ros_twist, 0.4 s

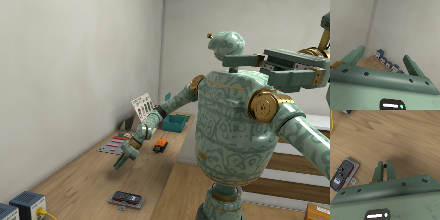R 498 -195 73, 64 5 -77, 10 -99 2, 11. L 394 482 594, 100 -3 -7, -2 -99 16, 110. Base. Camera 666 784 608, -37 -90 -24, -93 36 6

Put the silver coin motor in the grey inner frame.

right_twist: {linear: {x: -0.008, y: 0.209, z: 0.000}, angular: {x: -0.01, y: 0.01, z: 0.71}}
right_gripper: {position: 0.009}
left_twist: {linear: {x: 0.000, y: 0.000, z: 0.000}, angular: {x: 0.00, y: 0.00, z: 0.00}}
left_gripper: {position: 0.110}
cmd_vel: {linear: {x: 0.000, y: 0.000}, angular: {z: 0.000}}
